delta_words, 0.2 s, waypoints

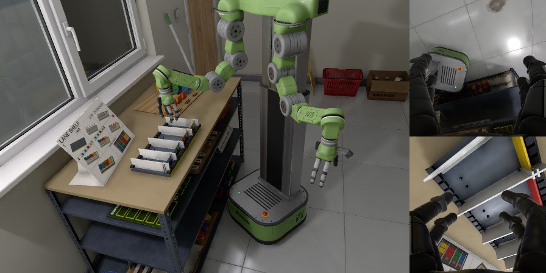R -285 832 1456, -2 100 0, 64 1 -77, 69, tips 18 -43 147, 18 42 147, -18 42 146, -18 -42 146. L 405 868 947, 0 100 0, -63 0 -77, 126, tips 18 74 147, 18 -74 147, -18 -74 147, -18 74 147. Base. Camera 957, -6 56 83, 99 10 0

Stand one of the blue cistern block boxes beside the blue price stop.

R up 1 away 123 cw 13 open 1t500500500i500500500m500500500r500500500 L near 1 cw 1 B500500500
